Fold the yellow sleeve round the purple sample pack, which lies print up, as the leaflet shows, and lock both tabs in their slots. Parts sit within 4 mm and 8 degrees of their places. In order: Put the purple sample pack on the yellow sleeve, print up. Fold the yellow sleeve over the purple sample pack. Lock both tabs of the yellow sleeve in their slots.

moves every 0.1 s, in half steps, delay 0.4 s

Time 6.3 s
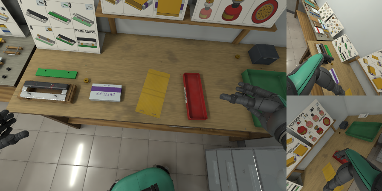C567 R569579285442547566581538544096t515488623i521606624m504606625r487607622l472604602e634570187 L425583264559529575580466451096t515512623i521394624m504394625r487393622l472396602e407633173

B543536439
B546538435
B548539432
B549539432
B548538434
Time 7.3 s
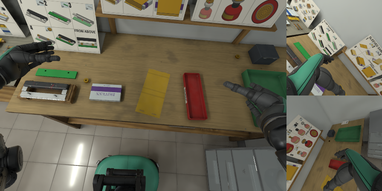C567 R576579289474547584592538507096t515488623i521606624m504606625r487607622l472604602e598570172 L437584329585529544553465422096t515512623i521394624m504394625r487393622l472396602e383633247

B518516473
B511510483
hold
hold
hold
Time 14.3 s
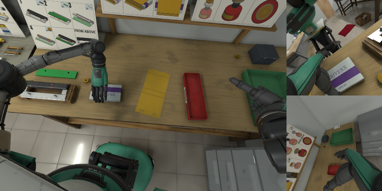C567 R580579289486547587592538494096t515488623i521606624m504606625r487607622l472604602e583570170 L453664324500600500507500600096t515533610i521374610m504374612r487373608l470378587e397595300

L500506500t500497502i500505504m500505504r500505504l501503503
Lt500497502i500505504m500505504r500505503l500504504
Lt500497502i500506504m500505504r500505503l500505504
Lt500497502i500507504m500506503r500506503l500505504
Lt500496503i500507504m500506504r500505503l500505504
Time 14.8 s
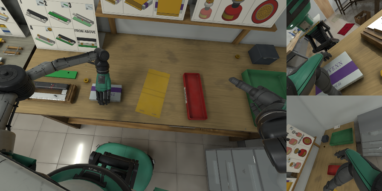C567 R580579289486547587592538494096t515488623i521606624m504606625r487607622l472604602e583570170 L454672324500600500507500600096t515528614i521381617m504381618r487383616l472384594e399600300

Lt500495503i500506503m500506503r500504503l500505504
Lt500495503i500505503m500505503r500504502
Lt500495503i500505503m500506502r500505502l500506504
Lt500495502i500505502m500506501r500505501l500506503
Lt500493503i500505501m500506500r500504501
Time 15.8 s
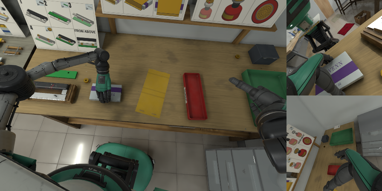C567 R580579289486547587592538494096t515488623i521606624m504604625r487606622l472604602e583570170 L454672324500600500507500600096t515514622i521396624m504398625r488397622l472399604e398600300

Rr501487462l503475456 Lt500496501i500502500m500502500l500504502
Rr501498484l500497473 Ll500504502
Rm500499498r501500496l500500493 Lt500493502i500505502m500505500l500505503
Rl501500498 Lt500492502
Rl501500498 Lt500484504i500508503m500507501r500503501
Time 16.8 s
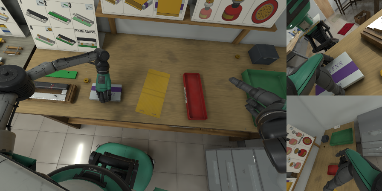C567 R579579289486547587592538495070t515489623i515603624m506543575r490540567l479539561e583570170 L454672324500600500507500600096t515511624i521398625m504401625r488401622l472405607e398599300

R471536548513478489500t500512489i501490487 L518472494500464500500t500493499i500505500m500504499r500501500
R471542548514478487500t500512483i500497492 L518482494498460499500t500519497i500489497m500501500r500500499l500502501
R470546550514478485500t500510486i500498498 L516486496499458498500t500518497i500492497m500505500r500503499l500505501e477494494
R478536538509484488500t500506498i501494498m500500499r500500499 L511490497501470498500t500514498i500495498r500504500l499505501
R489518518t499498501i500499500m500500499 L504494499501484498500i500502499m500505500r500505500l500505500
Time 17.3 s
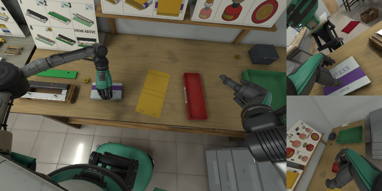C567 R574585299475541588594531513038t516508620i516578609m506543575r490540567l478539560e585573174 L457662323500600501491499600058t515483628i521411628m504411625r488404622l473408608e395595299

Rt500502499i500498500 L501500498500496500500t500498499i500504500m500505500r500505500l500504500
Rt501501496i500503501m500500501 Li500504500m500505500r500505500l500504500
Rm500500501 Lt500497500i500505500m500505500r500505500l500505500
R500500500 L498500501500502500500t500502500i500499500m500487500r500494500l500492499
L493500504500510500500t500508500i500492500m500480500r500488500l499482495
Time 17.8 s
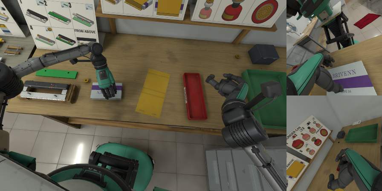C567 R569592306468538587594522525027t515517609i516575607m506543574r491540566l478539559e588577179 L459660322500600500470499595072t515499625i521406625m504418625r488411621l473416609e392594298

L487498509500522500500t500514499i500487499m500476500r500485500l499479493
L482498512498530499500t500517496i500485496m500480497r500482497l500483492
L479498515498534501500t500516493i500485493m500483494r500483495l500485491
L482500512499530502500m500489495r500487495
L487500509499524502500i500494497
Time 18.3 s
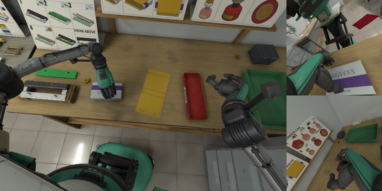C567 R569592306468538587594522525027t516518607i517576608m506543575r491540566l478539559e588577179 L458660324500600501479499598096t515508624i521397625m504398626r488400622l472399604e393594299

L493500504500514500500t502503499
L495500503t500502500
Lt499501500
Lt501500500
Lt500499500
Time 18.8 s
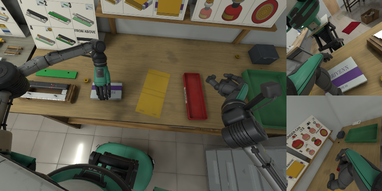C567 R569592306468538587594523525027t516518607i517576608m506543575r491540566l478539559e588577179 L455661326500600500499500600096t516521618i521385619m504385620r488384616l472388596e397595300

hold
Lt499498500i500502501m500501500r500501500
L500514500502502501500t499493503i500507504m500505503r500505503l500504503
L499538502502506501500t499496502
L499554502i500507504m500504503r500504503e518518503
L499554502t500498502i500506503m500505503r500505503l500506504e516516502
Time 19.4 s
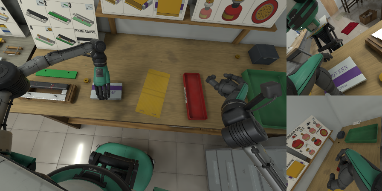C567 R569592306468538587594523525027t516518607i517576608m506543575r491540566l478539559e588577179 L454661326500600500499500600096t516520618i521386620m504385620r488385616l472387596e397595300

L500540500t500497502i500505502m500505502r500505502l500506504
L498524499t500496502i500505501m500506501r500506502
L500508500500500500500t500493502i500505500m500505500r500505501l500503502
Li500499500m500506500r500506500l500503502
Lt501500500m500506500l500503502
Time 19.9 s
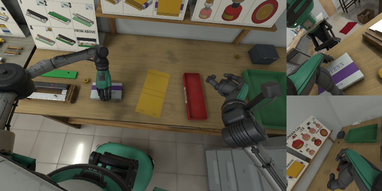C567 R569593306468538587594523525027t516518607i517576608m506543575r491540566l478539559e588577179 L454672326500600500502500600096t515516622i521396625m504393625r488392621l472395602e400599300

Lm500506500r500504500l500503502
Lm500506500r500505500l501504502
L500500500t500488503i500501500m500501500
Lt499479505i500506502m500503501
Lt500471505i500509503m500504501
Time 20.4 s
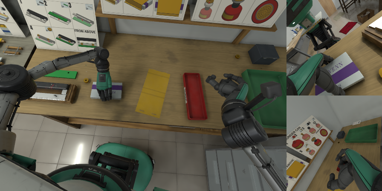C567 R569592306468538587594523525027t516518607i517576608m506543575r491540566l478539559e588577179 L454673326500600500502500600096t515514622i521397625m504401625r488400622l472401605e400599300

Lt500470504i500510502m500507500r500504501
Lt500472503m500508500
hold
hold
R496502507497496497500 L502482499r500504500
R492506516494492492500 L507462498500498500500
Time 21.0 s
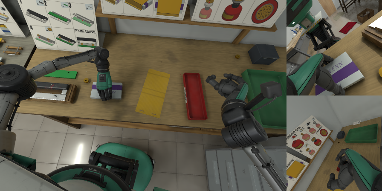C567 R569592306468538587594522525027t516518607i517576608m506543575r491540566l478539559e588577179 L454672326500600500502500600096t515511623i521398625m504402625r488402622l473403606e400599300

R488510524492488490500 L514448495501490498500
R485512525491488487500 L518452494500478500500
R485514527491488487500 L519464492500468500500
R482520528491486485500 L516474494501462498500
R484522529491486485500 L514484493501460498500e472490495
R482522528491486485500 L516486494501460498500t499473503r501505501
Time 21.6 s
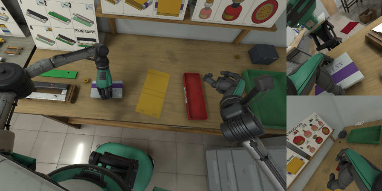C567 R566595311464545582593517531027t516518607i517576608m506543575r491540566l478539559e591582185 L457664325499600500492500600096t515511623i521399625m504402625r487402621l473403606e398596300

R484524529491488487500 L516486494500460500500
R484528531491488487500 L519486492501460498500
R484530531491488487500 L519488492501458498500
R482532530489486487500 L520490493501458498500r500504500
R482534530490486485500 L520490493501460498500
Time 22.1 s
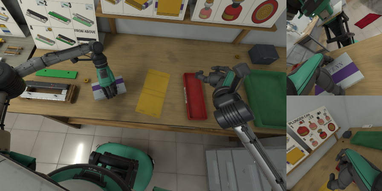C567 R562601318461556573591509541027t516518607i517576608m506543575r491540566l478539559e592593196 L461660324499600500459500591096t515511623i521399626m504402625r488402622l473403606e392595299

R482534530491486485500 L523490492501460498500e477490492
R482536530491488487500 L523492490501460498500e477488492
R482536530491488487500 L523492492501460498500
R482538530491486487500 L523494492501460498500
R482540530491486487500 L525494492501460498500
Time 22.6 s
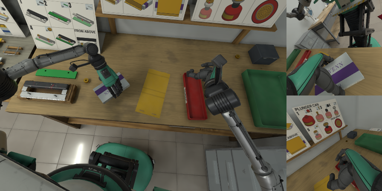C567 R557610326460567563586502552027t516518607i517577608m506543575r491540566l478539559e591603208 L467658322499600500429500571096t515511623i521399626m504402625r488402621l473403606e386594296

R482542530491488487500 L525496490501460498500
R482542528491488485500 L525496490502460499500
R482542528491486485500 L527496491502460499500e489482495
R482542530491486487500 L528496489501460498500
R482542530489488487500 L528496489501460498500
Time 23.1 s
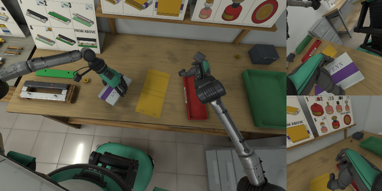C567 R553620332461575553580499560027t516518607i517577608m506543575r491540566l478539559e588609218 L472657320500600500411500545096t515511623i521399626m504402625r488402621l473403606e381593295

R482544528490488485500 L528498489500460500500
R482542528491486485500 L530498489500460500500
R482544528491486487500 L530498489501460498500
R483544526491486487500 L530500489502460499500e515470506
R483544526491488487500 L530500489502460499500e521468508
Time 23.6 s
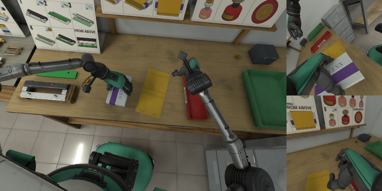C567 R549631340466584541572495570027t516518607i517577608m506543575r491540566l478539559e584613227 L479657318500600500401500512096t515511623i521399626m504402625r488402621l473403606e380589294

R483544526491488487500 L532500490501460498500
R483542526491486485500 L532500490501458498500
R483542526491486485500 L530500489500458500500
R483542525491486487500e479500532 L530500487500458500500
R485540525491488487500 L530502487501460498500
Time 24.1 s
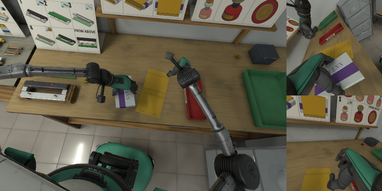C567 R545643346471591530562494578027t516518607i517577608m506543575r491540566l478539559e579616235 L487658315500600500402500478096t515511623i521399626m504402625r488402621l473403606e384582296

R486540523491488485500 L532504488502460499500
R484540523491486485500 L532502490502460499500
R484540521491486487500 L532502490500458500500r500505501
R487536519491486487500 L530502489500458500500e551510511
R487534519489488487500 L530504487500460500500e560508509
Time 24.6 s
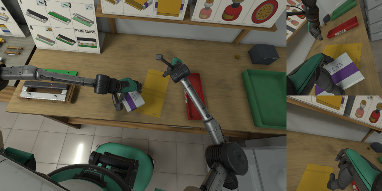C567 R541655353481596518551494586027t516518607i517577608m506543575r491540566l478539559e573617243 L495659312500600500418500442096t515511623i521399626m504402625r488402621l473403606e392584298

R487534519491486485500 L530504487502460499500e560508508
R485534517491486485500 L530504487502460499500
R488532515491486485500 L528504489502460501500
R488526513491488487500 L527504491500462500500
R491522512492490490500 L523502492500468500500t498474503i499510502
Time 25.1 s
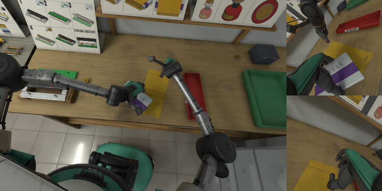C567 R538664357490599508539497592027t516518607i517577608m506543575r491540566l478539559e566618250 L502660309500600500444500417096t515511623i521399626m504402625r488402622l473403606e405587301

R494516509494492492500 L517500492500476500500
R495508505497494495500 L510500494500484500500
R498502501
R500500500501500498500 Lt500473504i500509502m501506500r501504501
hold
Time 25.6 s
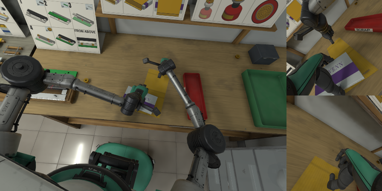C567 R536670360499600500530500595027t516518607i517577608m506543575r491540566l478539559e559617256 L508661307500600499468499405096t514511623i520399626m504402625r487402622l473403606e418591301

hold
hold
hold
Lt501473504m500506500r500503500
R499496498
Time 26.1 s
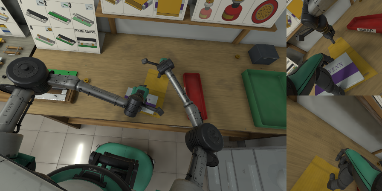C567 R536670360500600500530500596027t516518607i517577608m506543575r491540566l478539559e558617256 L508662307500600499470499405096t514511623i521399626m505402625r488402622l473403606e419591301

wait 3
L537504501502498501500e538502496
L572516502502496501500e573512488
L582536501500496500500e588526482
L565552503500494500500e567534480
L534546503e541528486
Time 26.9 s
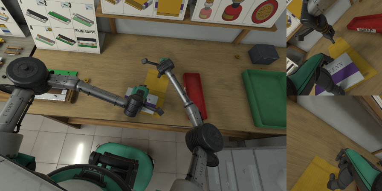C567 R536670360500600500530500596027t516518607i517577608m506543575r491540566l478539559e559617256 L508662307500600499470499405096t514511623i521399626m504402625r488402622l473403606e421591301

L512528501
L500510500
L498506499
hold
L498506499
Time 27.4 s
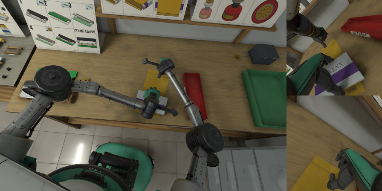C567 R536670360500600500530500596027t516518607i517577608m506543575r491540566l478539559e559617256 L524672308500600499474499403096t514511623i521399626m504402625r488402622l473403606e436597297

L498506499t502473504r500504501
R500500500
hold
L499502498
L499496498
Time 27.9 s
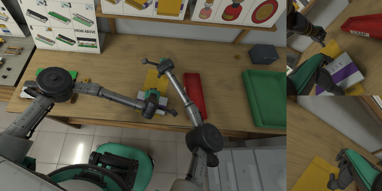C567 R536670360500600500530500596027t516518607i517577608m506543575r491540566l478539559e559617256 L523672308500600499474499404096t515511623i521399626m504402625r488402622l473403606e435598297

L499494498
L495494497502504501500
L494498498
L494506498
L499510498
Lt499473504m499506500r500502500
hold
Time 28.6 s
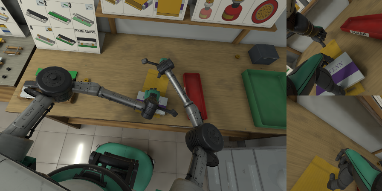C567 R536670360500600500530500596027t516518607i517577608m506543575r491540566l478539559e559617256 L523671308500600499472499404096t516511623i520399626m504402625r488402622l473403606e434597298

hold
L499508498t500487503i500505501m500503500r500501500
L499506498t501500500i500499500m501500500r500500501
L499506498t500501500m500499500r500499500l500499500
Lt500501500i500498499m500498500r500498500l500498499
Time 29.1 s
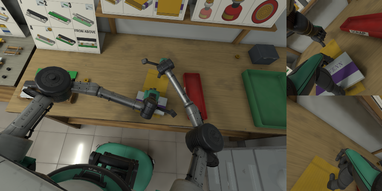C567 R536670360500600500530500596027t516518607i517577608m506543575r491540566l478539559e559617256 L523672308500600499472499404096t516512623i520399626m504402625r488402622l473403606e434598298

Lt500501500i500498499m500498500r500498500
Lt500501500i500497499m500497500r500497500l500496498
Lt500505497i500491495m500489498r500490497l500492496
Lt500506496i501488493r500490497l500492496
Lt499503498i501486492m500492498
Lt499499501i501495497l499496497
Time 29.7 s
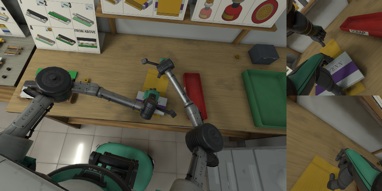C567 R536670360500600500530500596027t516518607i517577608m506543575r491540566l478539559e559617256 L523672308500600500472499404096t516516622i520397625m504399625r487399622l473402606e434598298

Lt499498501i500501501r500499499l499496497
Li500506503
hold
Lt500499500
hold
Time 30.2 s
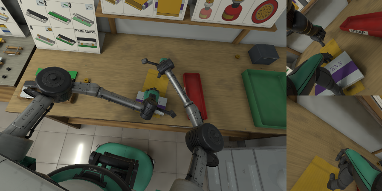C567 R536670360500600500530500596027t516518607i517577608m506543575r491540566l478539559e559617256 L523673307500600499472499404096t515519621i521385619m504389623r487389619l472393600e435598298

L500498500
L500492500
L500482500
L492466500500500494500
L480450499496500484500e448474515
L463446501492500475500
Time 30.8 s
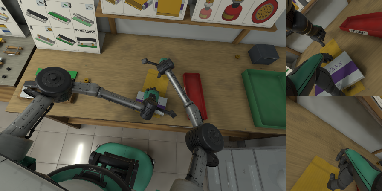C567 R536670360500600500530500596027t516518607i517577608m506543575r491540566l478539559e559617256 L523672307500600500472499404096t515517620i521389621m504388623r487389619l472391599e435598298

L448458501491500471500
L452476502494500476500
L473490501
hold
hold
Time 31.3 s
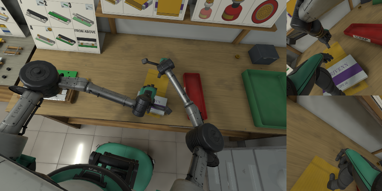C567 R536670360500600500530500596027t516518607i517577608m506543575r491540566l478539559e559617256 L515661308517598496472500404096t515517620i521389621m504388623r487389619l472391599e421594301

hold
Lt501500500
L498500499t518491503i501494498m500497499r500499500
Lt548460499i502483491m500487497r499493498l499498499
Lt560428482i504478486m500477493r498484494l496494496
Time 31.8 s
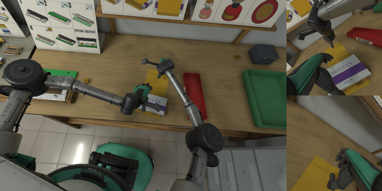C567 R536670360500600500530500596027t516518607i517577608m506543575r491540566l478539559e559617256 L514660308520598495472501404096t515517620i521389621m504388623r487389619l472391599e415594301

Lt539407461i504479483m500467485r497478489l493493494
Lt495413455i504483484m500473483r496479486l491492492
Lr497483486l492489488
Lt483480490i501495495r498493493l495495494
Lt494499502i496509510m500506506r500499499l498497497
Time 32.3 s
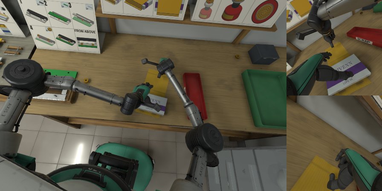C567 R536670360500600500530500596027t516518607i517577608m506543575r491540566l478539559e559617256 L514660308520598495472501404060t582436596i525365605m504358612r485369610l467386595e415594301

Lt497514510i490538527m500544522r501526517l500507506
Lt488527512i491571529m500591506r504570516l505540515
Lt476539507i495581516m502595468r506595482l513573496
Lt468541495i499553502m503560450r506572452l515570468
Lt476529492m502519463r503532450l505540458
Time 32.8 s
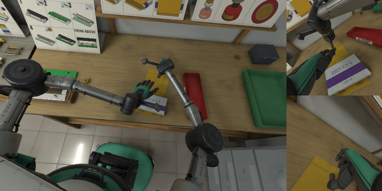C567 R536670360500600500530500596027t516518607i517577608m506543575r491540566l478539559e559617256 L514660308520598495472501404023t559403581i522369610m504361614r483364606l461382591e415594301

Li500508498r501505474l505509471
Lt494506498r500500492
L498500499499502498500t498502499i500504499r500500498l501500495
L484500500497502487500t498502499m500500499l501500498
L469500498496502476500i500502499
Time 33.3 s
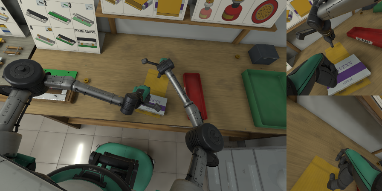C567 R536670360500600500530500596027t516518607i517577608m506543575r491540566l478539559e559617256 L514660308520598495472501404000t525452582i517447626m506456576r490460568l477462564e415594301

L459500499496502468500t498502500
L459502498495504464500t499501500e407524484
L462506496496504462500i500498501e407528477
L466510495496504462500i500498501e413536471
L470514496496504462500e420544465
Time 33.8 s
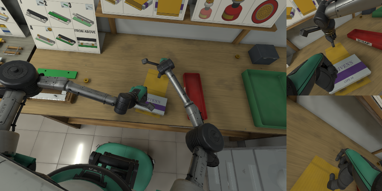C567 R536670360500600500530500596027t516518607i517577608m506543575r491540566l478539559e559617256 L509660308533594493471503404000t522455580i517453624m506456574r490460566l478461560e403597301

R500500500 L474514497494504459500e428548460
R500508500498500501500 L480516499494504459500e439552457
R498518501495498503500 L484520498496504462500e450558454
R497526503493498502500 L490524497497504464500e461562452
R498530501491498502500 L493528496496502468500e473566454
